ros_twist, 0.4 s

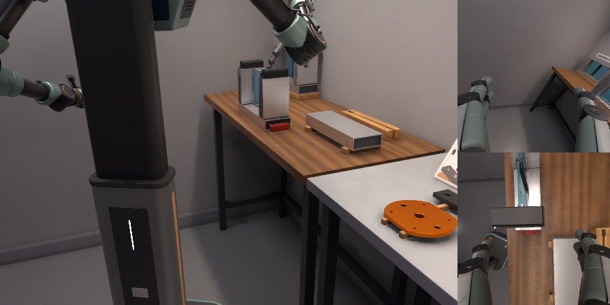R 533 -390 1142, 26 16 -95, 47 -88 -2, 126, tips 0 -75 145, 12 74 146, -12 74 146. L 379 332 1057, 98 0 -20, 8 -94 34, 126, tips 0 75 145, 12 -74 147, -12 -74 147. Base. Camera -991 -405 1386, 92 15 -37, 15 -99 -4

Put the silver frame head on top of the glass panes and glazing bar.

right_twist: {linear: {x: -0.103, y: -0.191, z: -0.135}, angular: {x: -0.03, y: 0.14, z: 0.04}}
right_gripper: {position: 0.126}
right_thumb: {thumb_x: 0.000, thumb_y: 0.000, thumb_z: 0.000}
right_index: {index_x: 0.000, index_y: 0.000, index_z: 0.000}
right_middle: {middle_x: 0.000, middle_y: 0.000, middle_z: 0.000}
left_twist: {linear: {x: 0.000, y: -0.002, z: 0.001}, angular: {x: 0.00, y: 0.00, z: 0.00}}
left_gripper: {position: 0.126}
left_thumb: {thumb_x: 0.000, thumb_y: 0.000, thumb_z: 0.000}
left_index: {index_x: 0.000, index_y: 0.000, index_z: 0.000}
left_middle: {middle_x: 0.000, middle_y: 0.000, middle_z: 0.000}
cmd_vel: {linear: {x: 0.000, y: 0.000}, angular: {z: 0.000}}
